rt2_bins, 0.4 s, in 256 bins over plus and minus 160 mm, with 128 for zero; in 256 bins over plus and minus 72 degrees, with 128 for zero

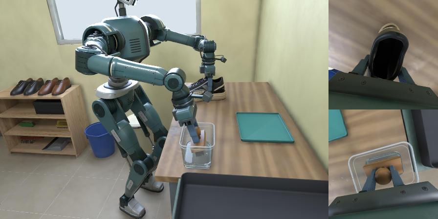R 584 -398 89, 29 9 -95, 29 -96 -1, 37. L 442 126 74, -1 1 -100, 51 -86 -1, 70. Base. Camera 853 -1054 517, -46 78 -42, 87 48 -7

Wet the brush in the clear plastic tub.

0 128 128 108 128 128 128 255 128 128 128 128 128 128 114 128 128 128
